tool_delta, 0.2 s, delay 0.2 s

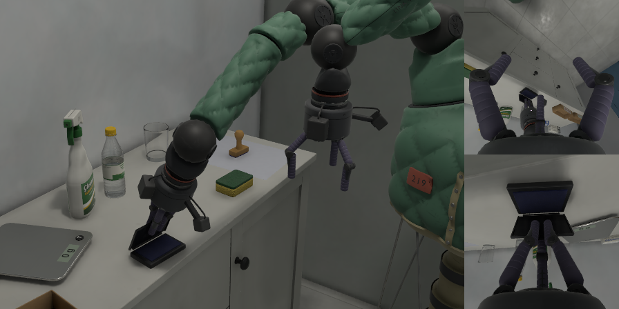R -147 645 1038, -36 89 27, -21 20 -96, 10. L 175 500 980, 0 100 0, 54 0 -84, 102. Camera 708, 1 42 91, 100 -2 0

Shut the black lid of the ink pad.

R513508497505492500542 L500500500500500500500
